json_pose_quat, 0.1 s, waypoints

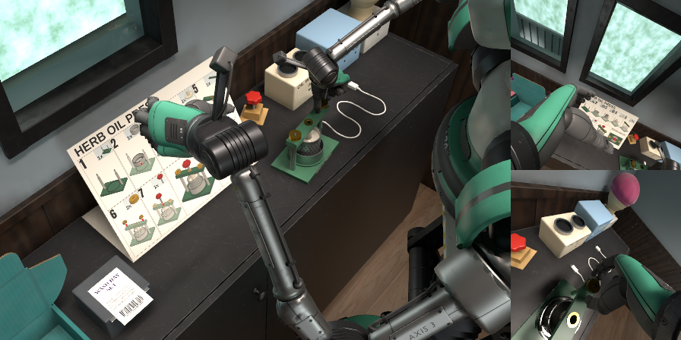R 318 -435 144, 0 0 -100, -24 -97 -1, 41, tips 15 19 124, 24 75 126, 6 75 125, -10 40 63, -22 39 59. L 495 65 544, 1 -84 -55, -100 -5 6, 96, tips 15 12 123, 21 -106 124, 4 -106 125, -13 -107 122, -28 -104 102. Base. Camera 275 698 1150, 12 -65 -75, -98 -19 0
{"right": {"position": [0.318, -0.435, 0.144], "rotation": [0.003, -0.993, 0.119, -0.002], "gripper": 0.041, "thumb": [0.015, 0.019, 0.124], "index": [0.024, 0.075, 0.126], "middle": [0.006, 0.075, 0.125], "ring": [-0.010, 0.040, 0.063], "little": [-0.022, 0.039, 0.059]}, "left": {"position": [0.495, 0.065, 0.544], "rotation": [0.346, 0.647, -0.596, 0.326], "gripper": 0.096, "thumb": [0.015, 0.012, 0.123], "index": [0.021, -0.106, 0.124], "middle": [0.004, -0.106, 0.125], "ring": [-0.013, -0.107, 0.122], "little": [-0.028, -0.104, 0.102]}, "base": [0.000, 0.000, 0.000]}

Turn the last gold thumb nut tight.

{"right": {"position": [0.318, -0.435, 0.143], "rotation": [-0.001, -0.954, -0.300, -0.002], "index": [0.023, 0.076, 0.125], "ring": [-0.010, 0.040, 0.065], "little": [-0.021, 0.039, 0.059]}, "left": {"position": [0.494, 0.065, 0.544]}, "base": [0.000, 0.000, -0.001]}
